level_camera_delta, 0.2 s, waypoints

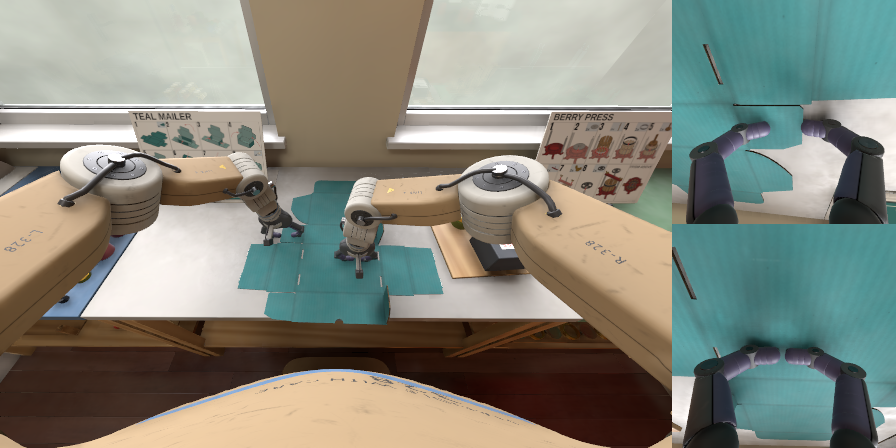R 57 606 338, 1 98 19, -100 0 3, 4, tips 0 -12 124, 0 9 124. L -158 600 421, 12 98 17, -99 11 5, 32, tips 0 26 130, 0 -22 131. Base. Head 0 52. Camera 1402, 0 79 62, 100 0 0

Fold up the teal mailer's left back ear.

R500509498500500500513t500494506i500508506 L510470500504504484487t500492499i500500500 B500501500 E501500
